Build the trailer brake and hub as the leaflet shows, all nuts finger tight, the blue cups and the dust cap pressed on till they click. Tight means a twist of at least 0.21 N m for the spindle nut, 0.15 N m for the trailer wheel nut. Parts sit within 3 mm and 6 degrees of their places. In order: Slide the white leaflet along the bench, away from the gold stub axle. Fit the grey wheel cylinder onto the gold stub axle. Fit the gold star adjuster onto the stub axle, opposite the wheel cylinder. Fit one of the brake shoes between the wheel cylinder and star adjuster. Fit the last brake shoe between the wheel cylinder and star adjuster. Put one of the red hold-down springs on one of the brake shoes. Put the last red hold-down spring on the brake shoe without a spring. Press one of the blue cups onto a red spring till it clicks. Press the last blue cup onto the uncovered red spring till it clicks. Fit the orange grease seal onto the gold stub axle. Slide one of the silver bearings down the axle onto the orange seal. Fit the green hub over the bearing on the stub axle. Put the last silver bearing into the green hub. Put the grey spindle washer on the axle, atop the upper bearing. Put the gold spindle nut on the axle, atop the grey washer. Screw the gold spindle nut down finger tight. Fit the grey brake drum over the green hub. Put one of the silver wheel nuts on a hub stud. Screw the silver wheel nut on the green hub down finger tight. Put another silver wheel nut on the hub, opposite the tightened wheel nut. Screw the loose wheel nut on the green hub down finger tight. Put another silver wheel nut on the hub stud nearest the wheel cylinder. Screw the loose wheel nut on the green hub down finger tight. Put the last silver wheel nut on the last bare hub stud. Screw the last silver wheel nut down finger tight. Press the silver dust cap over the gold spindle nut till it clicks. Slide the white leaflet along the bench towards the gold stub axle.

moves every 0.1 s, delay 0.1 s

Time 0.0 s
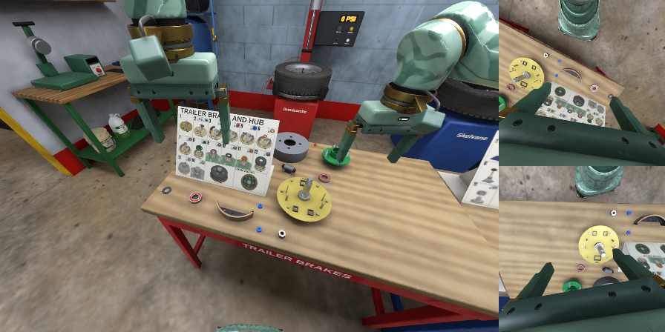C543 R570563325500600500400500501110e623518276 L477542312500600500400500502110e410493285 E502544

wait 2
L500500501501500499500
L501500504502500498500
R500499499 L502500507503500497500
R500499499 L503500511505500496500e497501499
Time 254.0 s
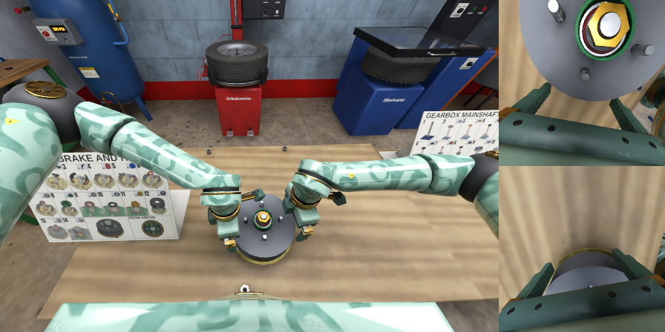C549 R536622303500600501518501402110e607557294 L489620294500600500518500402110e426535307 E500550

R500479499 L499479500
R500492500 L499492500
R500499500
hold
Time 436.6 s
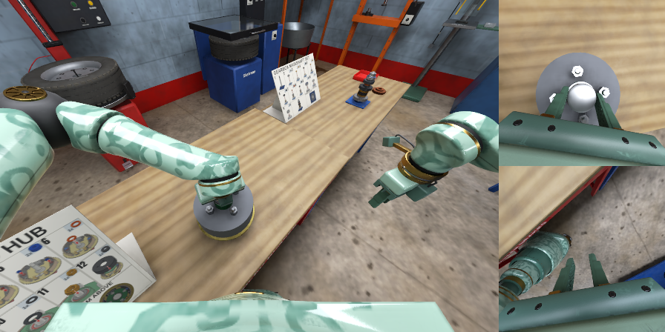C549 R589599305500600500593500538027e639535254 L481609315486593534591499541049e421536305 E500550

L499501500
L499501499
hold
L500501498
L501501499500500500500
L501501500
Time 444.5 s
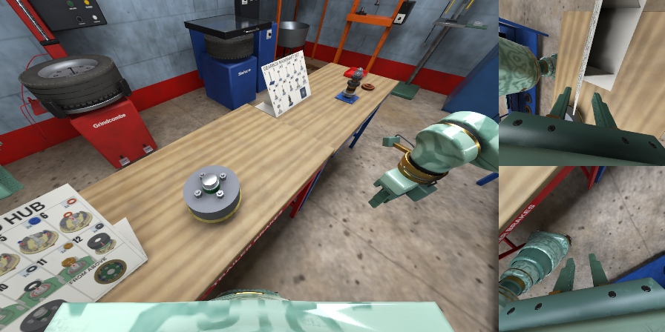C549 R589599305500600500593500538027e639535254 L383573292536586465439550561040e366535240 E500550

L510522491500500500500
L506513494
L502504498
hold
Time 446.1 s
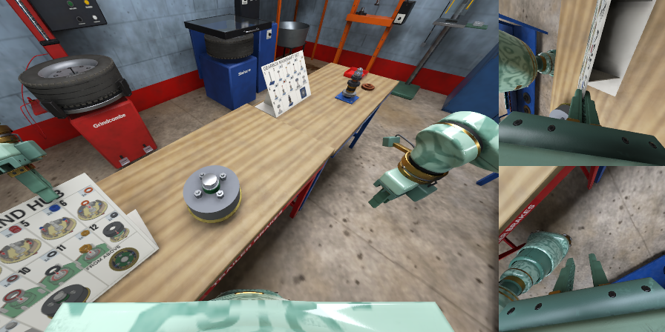C549 R589599305500600500593500538027e639535254 L394582296536586465439550561003e366536243 E500550

L523499522
L522499521
L522499521
L521499520
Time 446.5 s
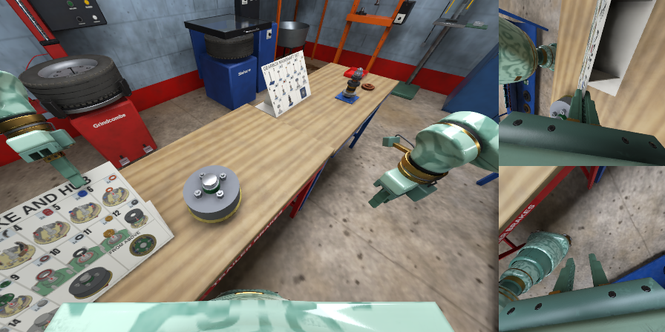C549 R589599305500600500593500538027e639535254 L404581306536586464439550561003e369535253 E500550

L517502515
L511503510500500500537
L506502505
hold
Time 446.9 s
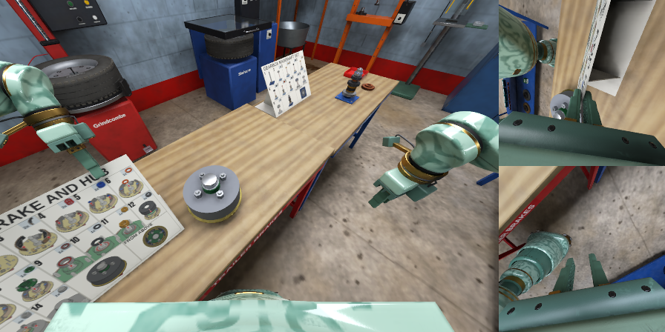C549 R589599305500600500593500538027e639535254 L410582312536586464439550561023e371535262 E500550

hold
L499498499
L497493502
L494487505
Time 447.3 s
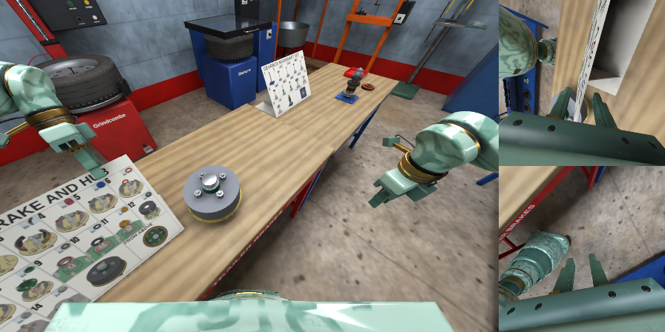C549 R589599305500600500593500538027e639535254 L410582312536586464439551561040e372536262 E500550

L493482508
L492480508
L492481507
L494486505
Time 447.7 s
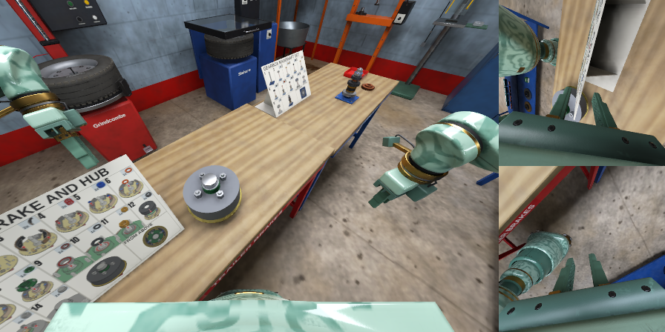C549 R589599305500600500593500538027e639535254 L407574315536586464439551561040e373533264 E500550

L497492503
hold
hold
hold
L507495493504502503500
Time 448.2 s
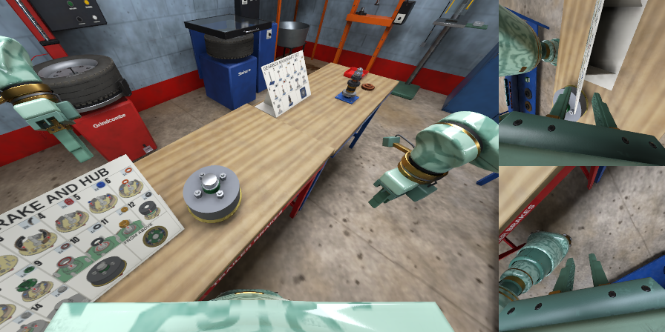C549 R589599305500600500593500538027e639535254 L406572317536586464439551561040e373531265 E500550

L515492485509504506500
L523494477513506508500
L527502472515508509500
L527513472514509510500
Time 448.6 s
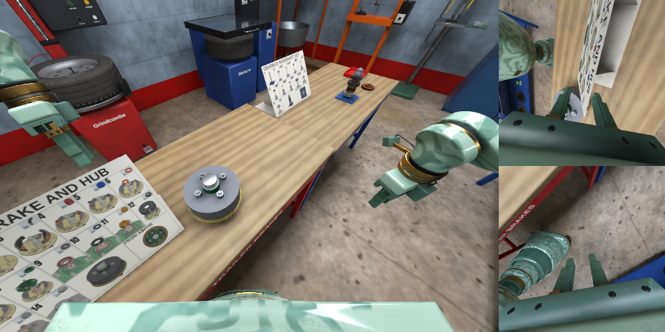C549 R589599305500600500593500538027e639535254 L411570311527592473439538569040e371531260 E500550

L525522475513508510500
L524528477512508509500
L522529477511507509500
L519524480509506507500
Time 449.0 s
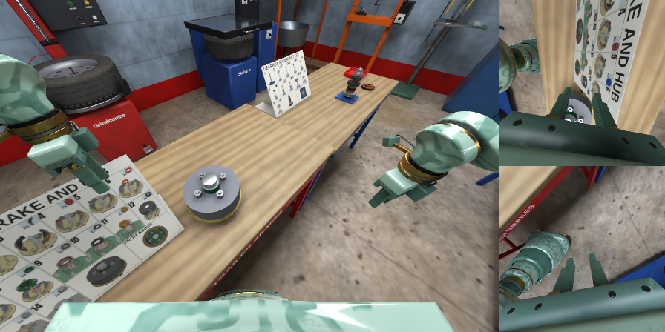C549 R589599305500600500593500538027e639535254 L422578301510599490444514582040e368534253 E500550

L515518485507505505500
L508510491504503503500
hold
hold
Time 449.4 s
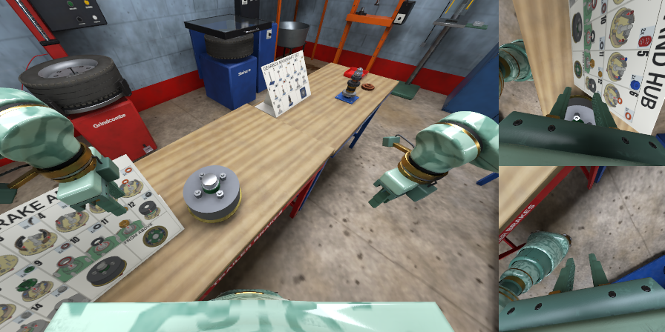C549 R589599305500600500593500538027e639535254 L428587294500600500449500586040e368536254 E500550

hold
hold
hold
L500500500
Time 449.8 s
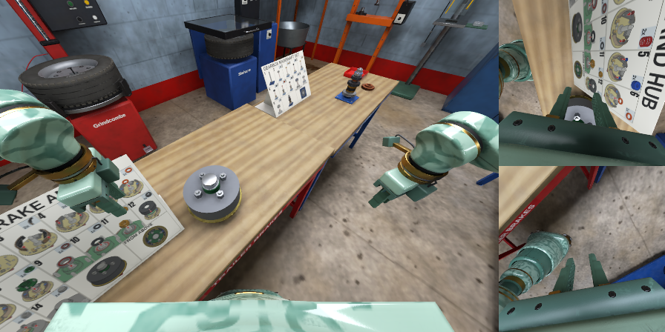C549 R589599305500600500593500538027e639535254 L428587294500600500449500586040e368536253 E500550

hold
hold
hold
hold
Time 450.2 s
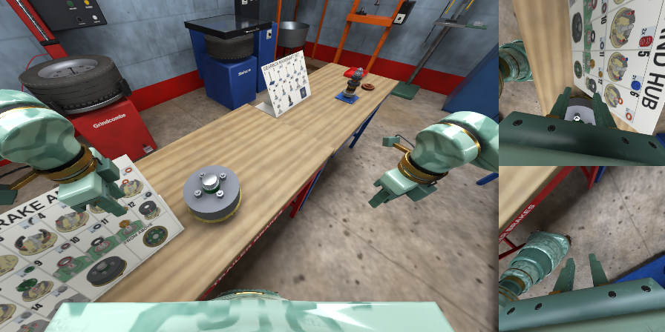C549 R589599305500600500593500538027e639535254 L428587294500600500449500586040e368536253 E500550

hold
hold
hold
hold
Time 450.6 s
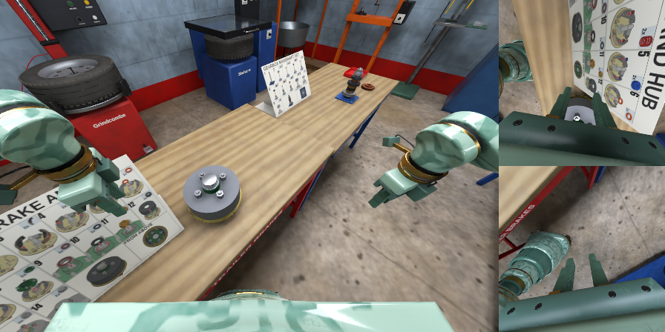C549 R589599305500600500593500538027e639535254 L428587294500600500449500586040e368536253 E500550

done
